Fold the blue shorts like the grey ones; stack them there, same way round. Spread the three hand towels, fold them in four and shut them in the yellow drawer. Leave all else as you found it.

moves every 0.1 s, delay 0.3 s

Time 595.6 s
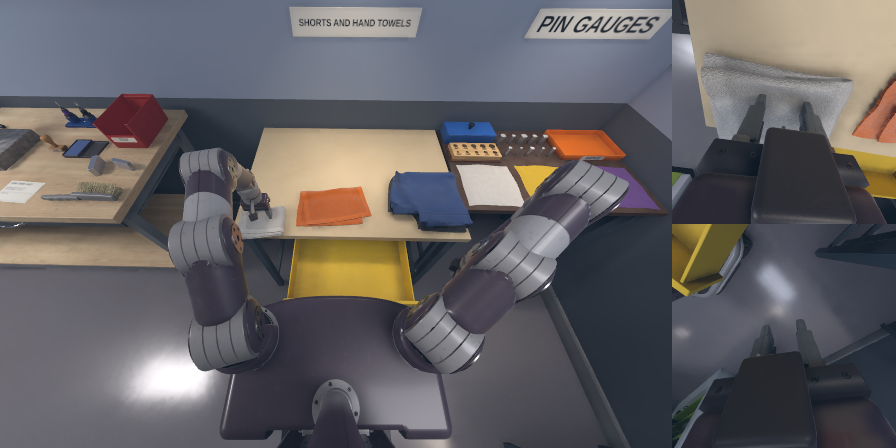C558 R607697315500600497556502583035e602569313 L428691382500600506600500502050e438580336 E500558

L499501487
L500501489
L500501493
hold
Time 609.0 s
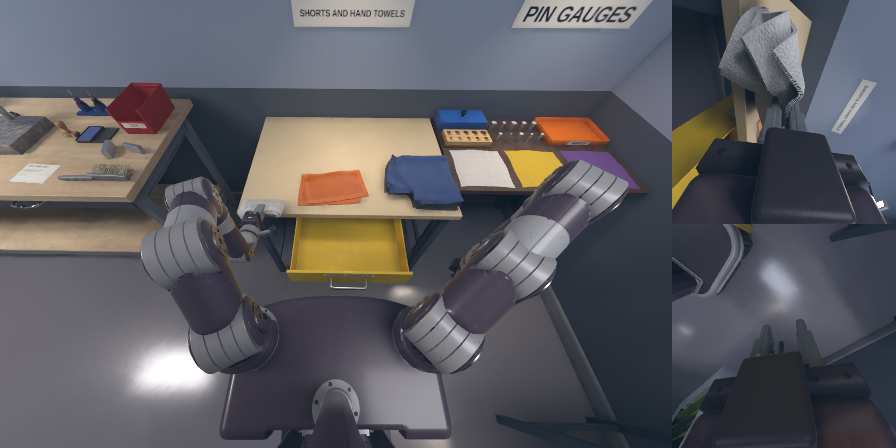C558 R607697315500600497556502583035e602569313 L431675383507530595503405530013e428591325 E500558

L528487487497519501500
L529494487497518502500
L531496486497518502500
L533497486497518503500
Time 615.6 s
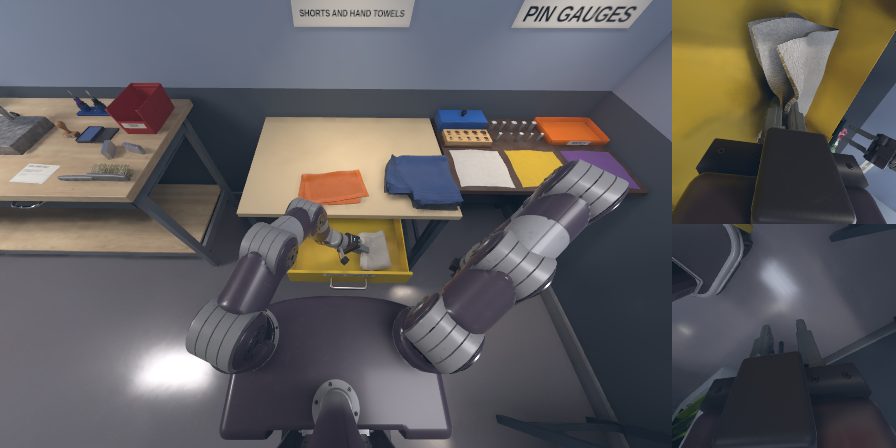C558 R606697315500600497556502583035e602569313 L536721357577564500564423499012e482620335 E500558

L489497499
L484497499
L482498500
L483498499
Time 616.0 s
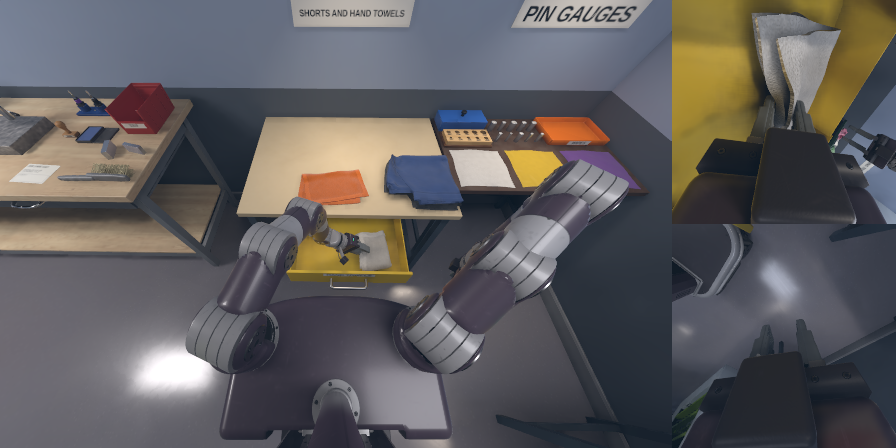C558 R606697315500600497556502583035e602569313 L534721357577564499564423500029e481619335 E500558

L484498499
L485497499
L486494499
L487491499
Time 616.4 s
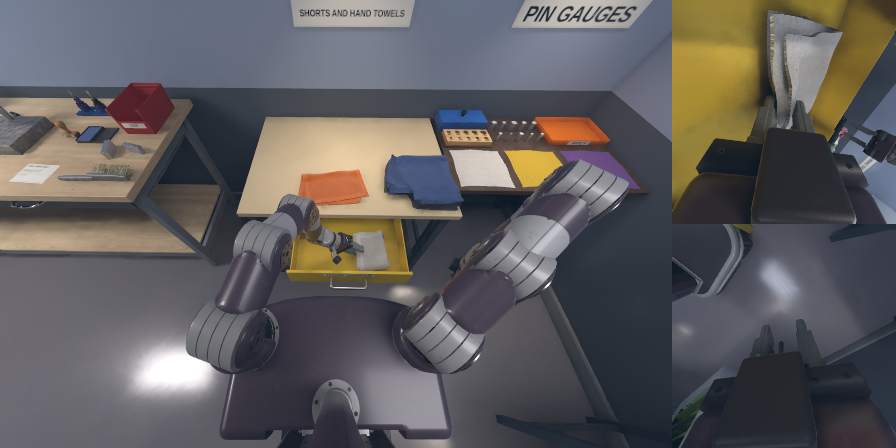C558 R606697315500600497556502583035e602569313 L528721357577564499564423500029e477618337 E500558

L488489500
L490487499
L491486499500500502500
L492486499500500504500
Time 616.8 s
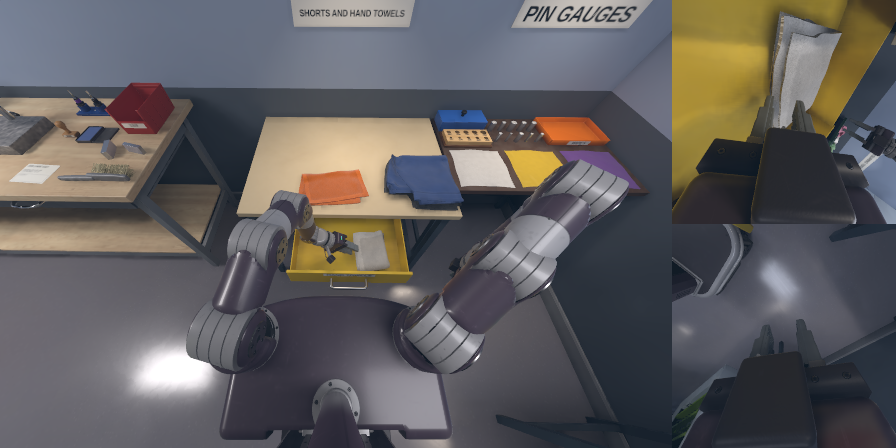C558 R607697315500600497556502583035e602569313 L522718357577564499564423500029e472615338 E500558

L493486499500500505500
L494486499500501506500
L494486499500501506500
L495485500500500505500
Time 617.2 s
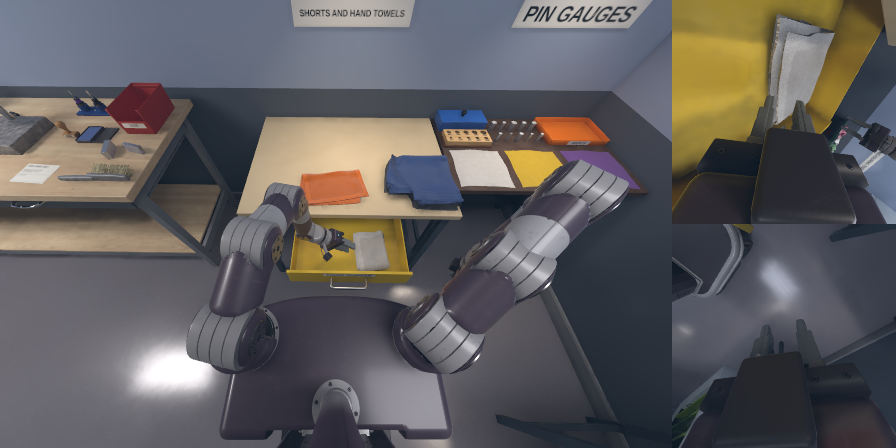C558 R607697315500600497556502583035e602569313 L518713357574567500567426500029e471608338 E500558

L497487499500500504500
L498490499500500503500
L498494499500500502500
hold
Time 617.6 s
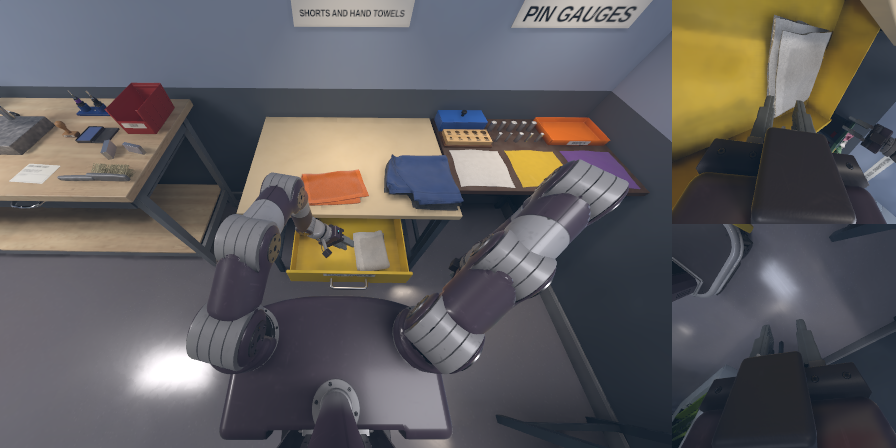C558 R607697315500600497556502583035e602569313 L516707357569573500573431500029e471599338 E500558

hold
hold
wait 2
Le502498507
hold
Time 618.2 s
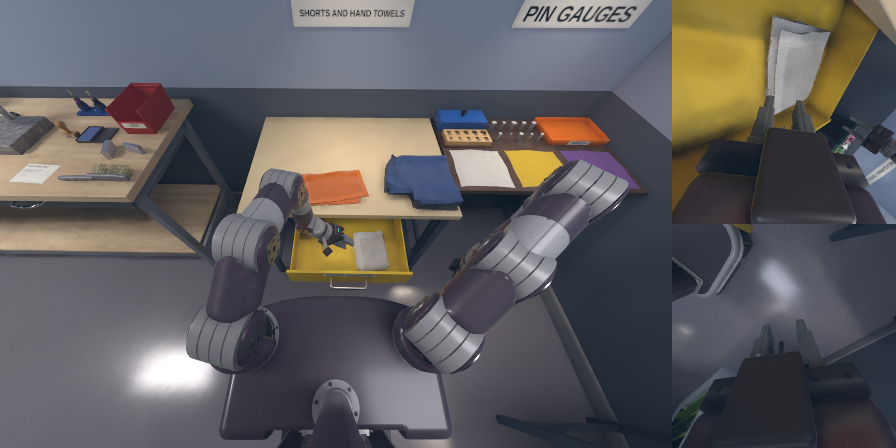C558 R607697315500600497556502583035e602569313 L516705357567575500575433500029e472596337 E500558

Le502498509
L499498502501500500505
L496495510507499502500
L492490518513499505500
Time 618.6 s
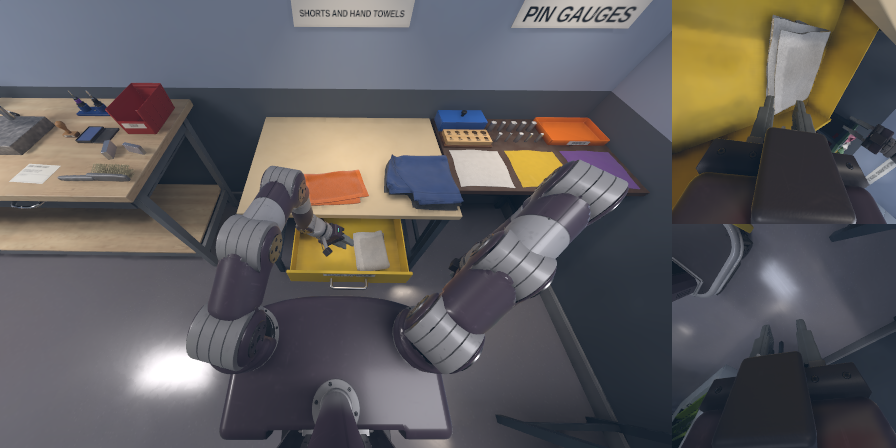C558 R606697315500600497556502583035e602570313 L516705357567575500575433500029e472595339 E500558

L488488520515499507500
L487488520515499508500
L485489518514499509500
L483489515512499510500
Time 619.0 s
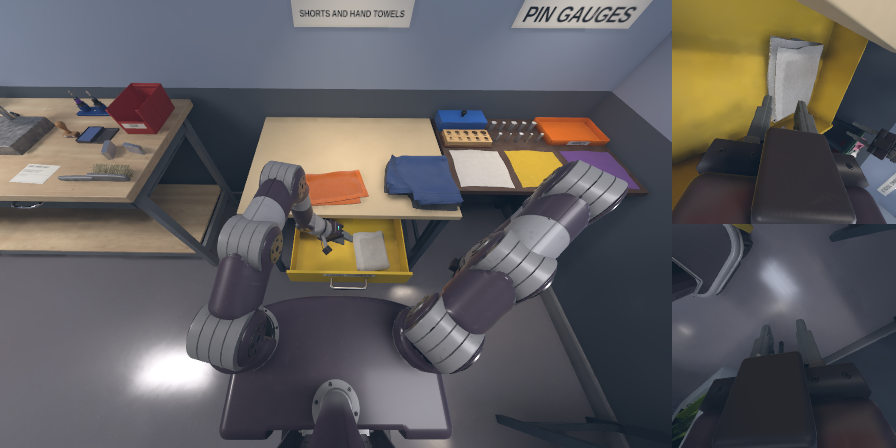C558 R607697315500600497556502583035e602570313 L514703362563577509577437493034e472592340 E500558

L482489512511500511500
L481489509509500511500
L480490506508500512500e501484495
L479490504507501512500
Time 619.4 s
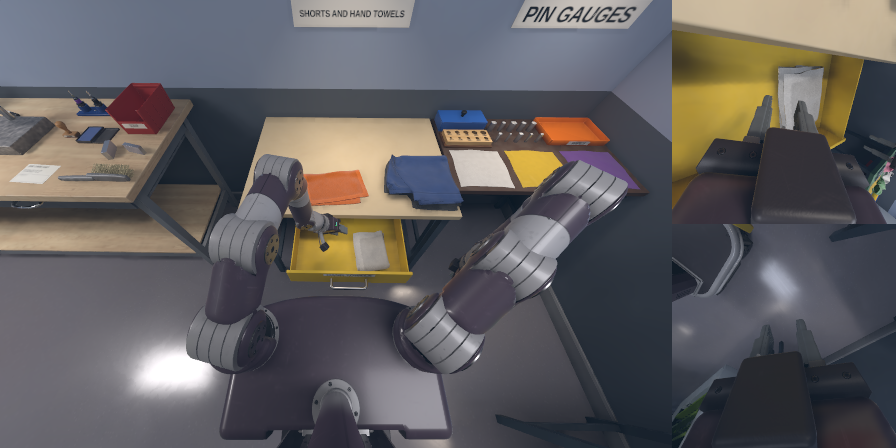C558 R606697315500600497556502583035e602570313 L508699369553581525585450483034e472586337 E500558

L479490501505501512500
R497499499 L479490499504501512500
R489499499500498500500 L480490495503502512500
R481500499500497500500 L480490493501502512500
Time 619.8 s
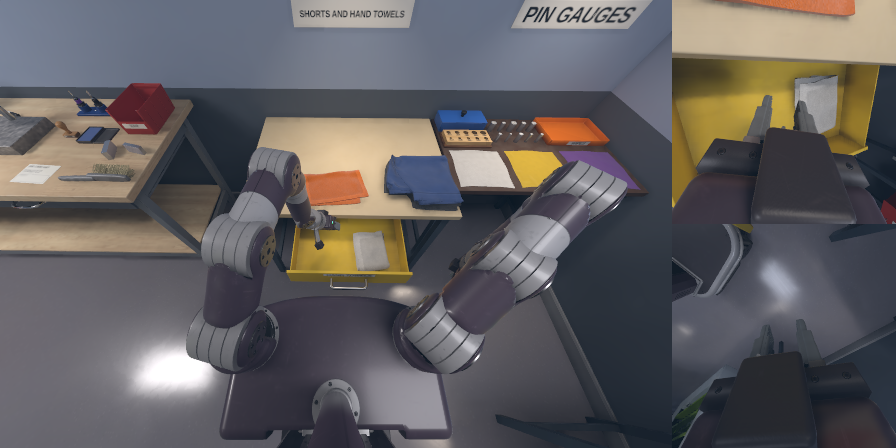C558 R607697315500600497556502583035e602570313 L499695372539586534592467477034e472579335 E500558

R476501499501496500500 L480490491500502512500
R474501498501496500500 L481490489499503511500
R473500498501496500500e478501501 L482491485498503510500e500493495
R473500499501495500500 L483491483497503510500
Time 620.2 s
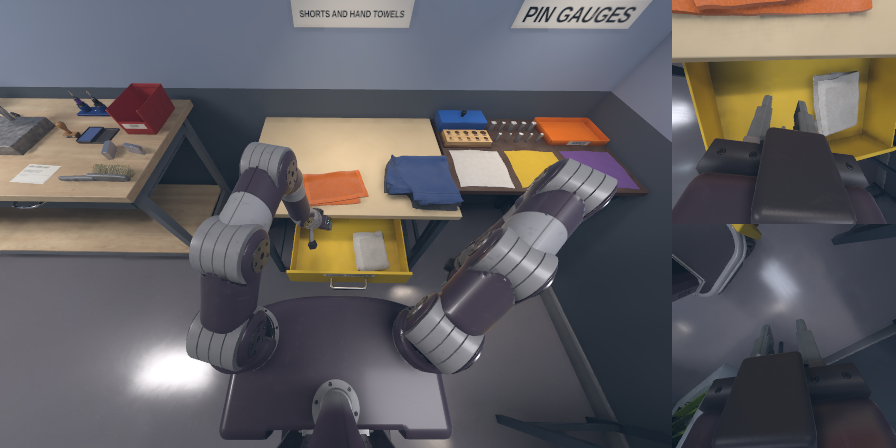C558 R601697315500600497553503585035e599570314 L491691370525590535595484474034e471573331 E500558

R473500500501495500500 L485491481496504509500
R472500499500495501500 L486490480495504508500
R471501499500495501500 L488491478494504507500
R470501499501495500500 L490491479493505505500
